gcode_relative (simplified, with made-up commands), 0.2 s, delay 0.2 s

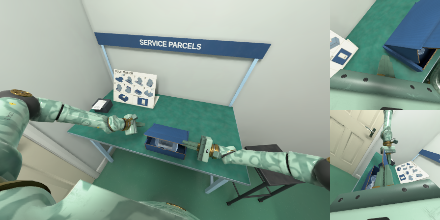R 399 4 205, 1 100 0, 64 -1 77, 2. L 487 281 149, 64 -40 -66, -76 -42 -49, 0. Base. Head 16 45. Camera 107 22 713, 68 20 -70, 28 -96 0

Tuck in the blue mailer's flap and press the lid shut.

T1 G91 G1 X0.0 Y0.0 Z0.0 A0.0 B0.0 C0.0 S0.3
T2 G91 G1 X18.1 Y-11.4 Z-8.4 A4.1 B0.6 C-6.4 S0.0
